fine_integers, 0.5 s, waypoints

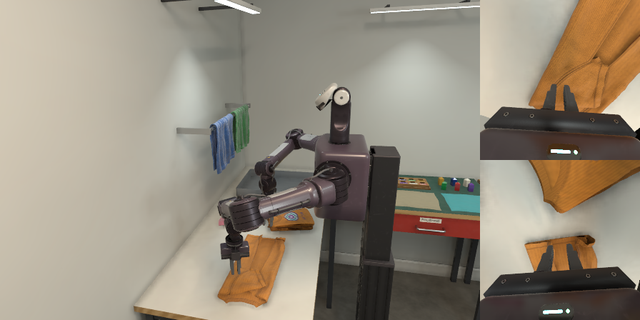R 371 -205 886, 1 0 -100, -100 9 -1, 26. L 433 161 858, 0 0 -100, -93 -38 0, 14. Base. Camera 73 1306 1713, 26 -92 -31, -96 -26 -4
37102,-20478,88641,-21223,23114,-124,2591,43253,16055,85771,26051,-17509,64,1361,0,0,0

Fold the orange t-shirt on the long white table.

37180,-20239,88667,-21241,23135,-150,2642,43353,16318,85667,26039,-17498,33,1361,-1555,-2862,289
